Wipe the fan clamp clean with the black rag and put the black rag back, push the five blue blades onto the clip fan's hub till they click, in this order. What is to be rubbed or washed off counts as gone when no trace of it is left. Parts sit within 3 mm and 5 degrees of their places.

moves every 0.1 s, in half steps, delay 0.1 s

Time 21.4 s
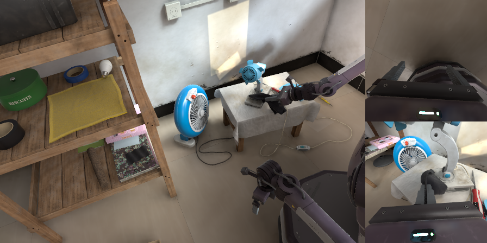C546 R578733501426550545552500585004e677641461 L549748365500600500565500576110e593692286

R466518521
R466504521
R466498521
R463498520
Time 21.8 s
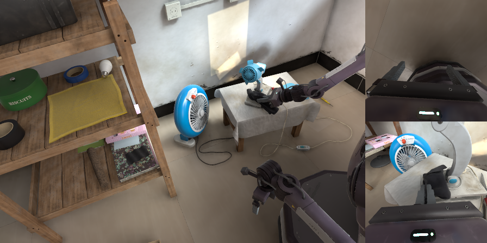C546 R570737506426550545552500585004e670645462 L549748365500600500565500576110e593692286

R463498520
R464498522
R464498522
R469498522
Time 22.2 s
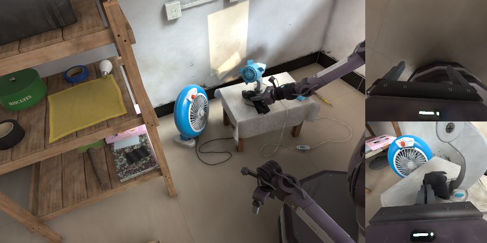C546 R562736511426550545552500585004e663648462 L549748365500600500565500576110e593692286

R490494528
R514490531
R529494512
R535496488
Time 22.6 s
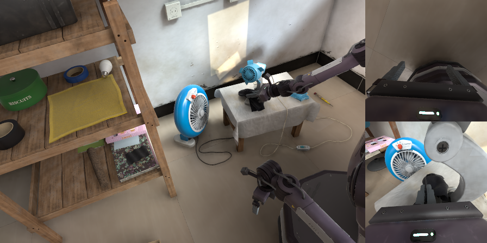C546 R561736517426550545552500585004e663648462 L549748365500600500565500576110e593692286

R538498477
R537498475
R537498475
R538498477
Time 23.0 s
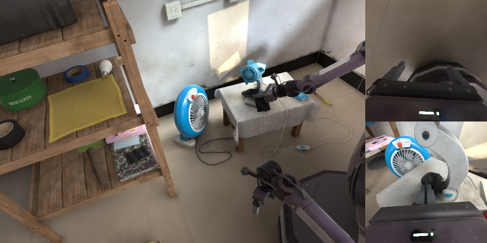C546 R568736513426550545552500585004e668646462 L549748365500600500565500576110e593692286

R538498477
R532498476e520488498
R511502469
R486504469
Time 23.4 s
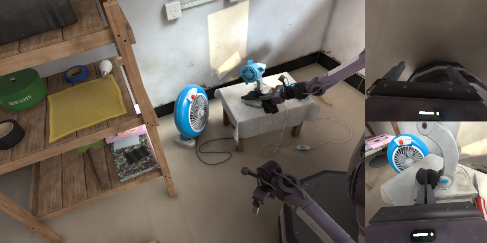C546 R576736508426550545552500585004e675643461 L550748365500600500565500576110e593691286

R470504487
R465500510
R463498520
R464498522
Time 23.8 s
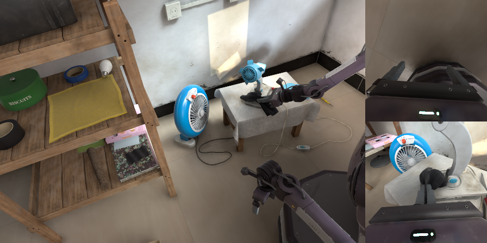C546 R570737506426550545552500585004e670646462 L549748365500600500565500576110e593691286

R464498522
R464496522
R464496522
R467496523
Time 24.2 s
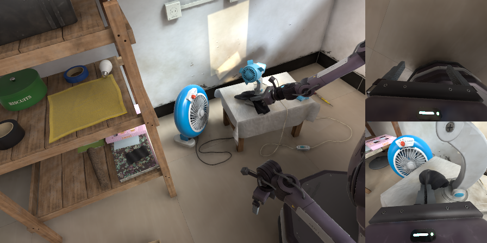C546 R562737511426550545552500585004e663648462 L549748365500600500565500576110e593691286

R488494529
R514492531
R531492511
R535496485
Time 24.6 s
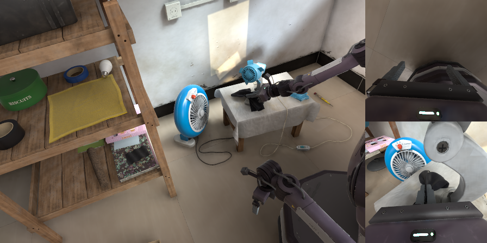C546 R560736517426550545552500585004e661648462 L549748365500600500565500576110e593691286

R538498477
R538498477
R538498477
R535498476
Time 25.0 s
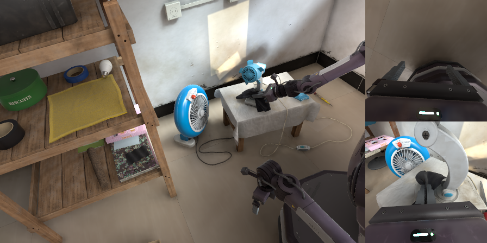C546 R569736513426550545552500585004e669646462 L549748365500600500565500576110e593691286

R537498475e523484501
R539496476e525484500
R544484481
R553474480
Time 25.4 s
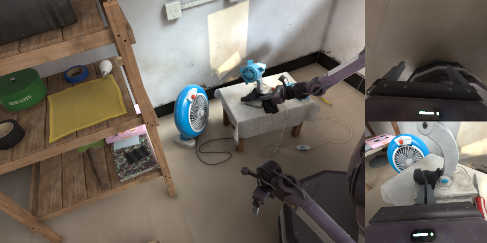C546 R578735507426550545552500585004e677641461 L549748365500600500565500576110e593692286

R556468481
R551468481
R530480488
R510492497
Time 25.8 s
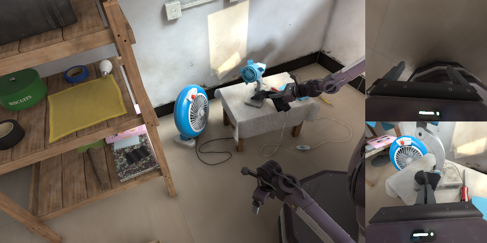C546 R590729503426550545552500585004e687635459 L550748365500600500565500576110e593692286

hold
hold
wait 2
R502496499
hold
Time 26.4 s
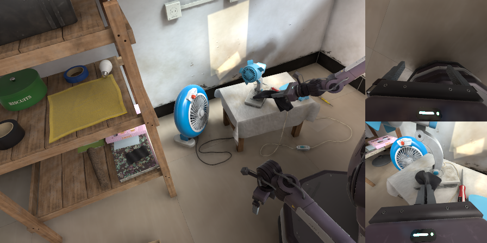C546 R590729503426550545552500585004e688635459 L549748365500600500565500576110e593692286

hold
hold
hold
R521498534500494500500
R541498567500488500500
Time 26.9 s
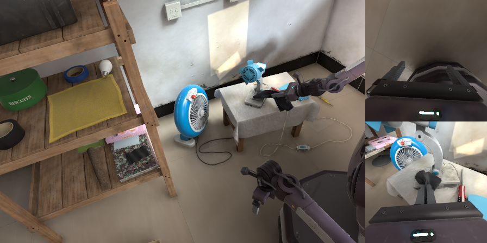C546 R592729506425550544551500586004e688635459 L549748365500600500565500576110e593692286

R539498577500486500500
R525502571500488500500
R496510564
R471516555502498499500
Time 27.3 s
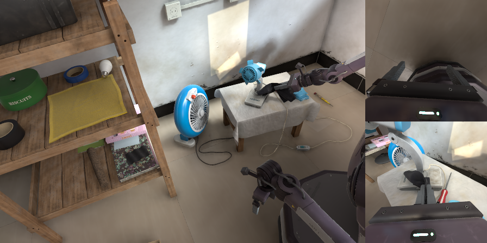C546 R597730522422550537543501590004e684637460 L549748365500600500565500576110e593692286

R462522539
R467526527
R465518524
R461504528
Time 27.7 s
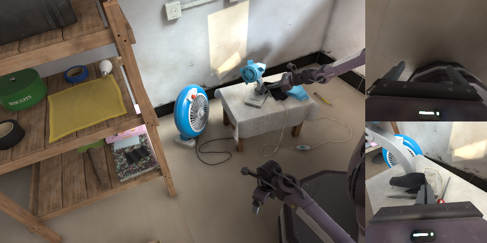C546 R590735529422550537543500591004e676643461 L549748365500600500565500576110e593692286

R459498529
R457498530
R457498530
R460498531
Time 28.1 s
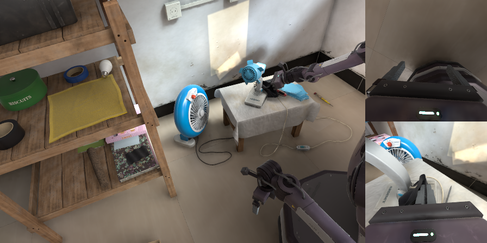C546 R579735537422550537543500590004e663649461 L549748365500600500565500576110e593692286

R478500535
R498500535
R520500512
R534498486
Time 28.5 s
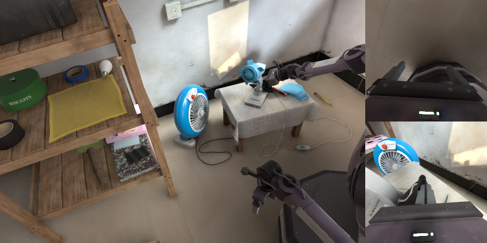C546 R578735543422550537543500590004e656653460 L549748365500600500565500576110e593692286

R539498476
R538498473e541480508
R539498475e537478505
R539498475
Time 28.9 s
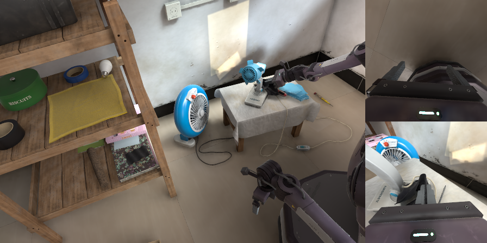C546 R586735538422550537543500590004e666648462 L549748365500600500565500576110e593692286

R539498475
R535498472
R511498467
R483496464
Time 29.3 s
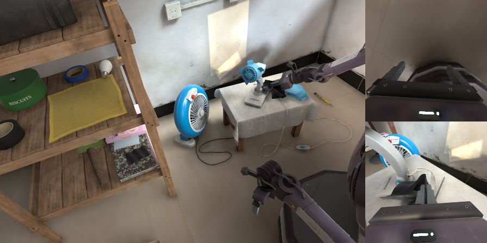C546 R592735532422550537543500590004e674644461 L550748365500600500565500576110e593692286

R464496488
R459498517
R455498531
R455498531
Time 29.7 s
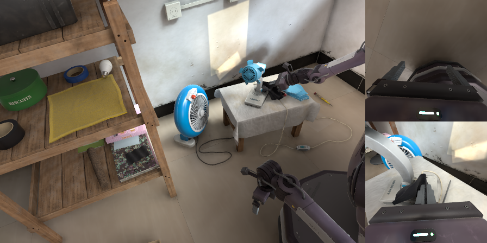C546 R584735534422550537543500590004e668647462 L549748365500600500565500576110e593692286

R457498530
R461498533
R477498537
R498500535
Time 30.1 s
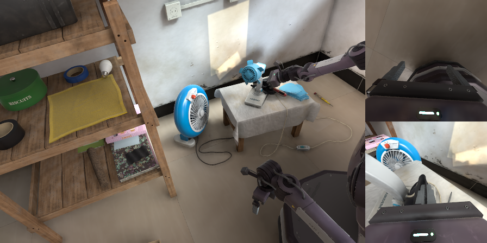C546 R576735540422550537542500591004e659651461 L549748365500600500565500576110e593692286

R520498512
R534498486
R541498475
R538498473
